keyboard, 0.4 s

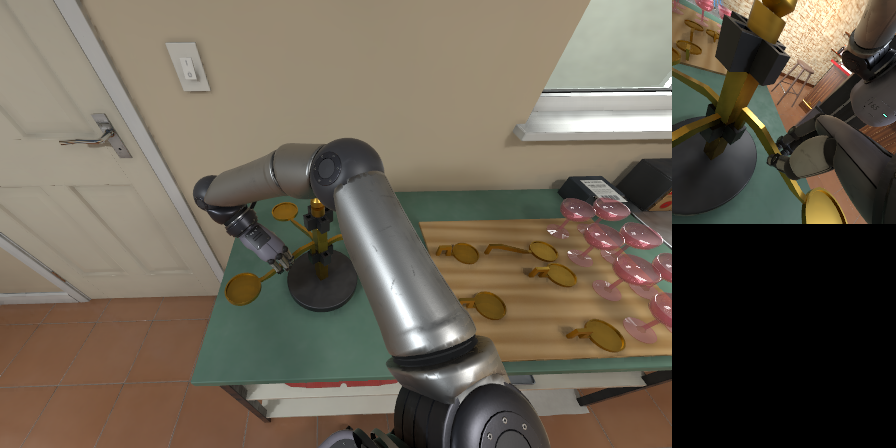R -108 476 346, 24 96 13, 70 -8 -71, 2, tips 14 30 104, 18 46 105, 3 44 105, -10 41 102. Base. Head -37 46. Camera 637, 0 72 69, 100 0 0

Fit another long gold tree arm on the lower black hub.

> d1 f17 k1 j1 x2
